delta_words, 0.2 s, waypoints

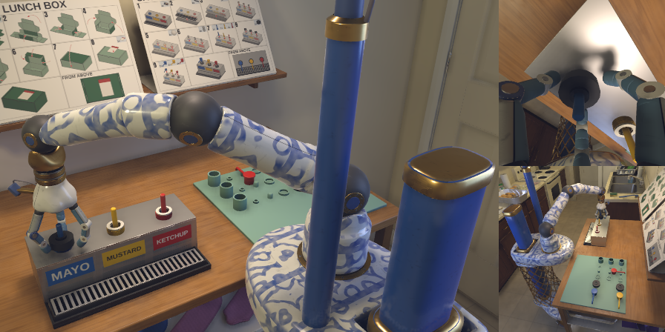R -397 657 873, 0 100 -1, 64 1 77, 62, tips 0 -39 147, 34 19 147, -34 20 147. Base. Camera 790, 1 47 88, 100 -2 0

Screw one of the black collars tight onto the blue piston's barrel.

R near 1 ccw 28 close 1t500500500i500499500m500500500 B500500500
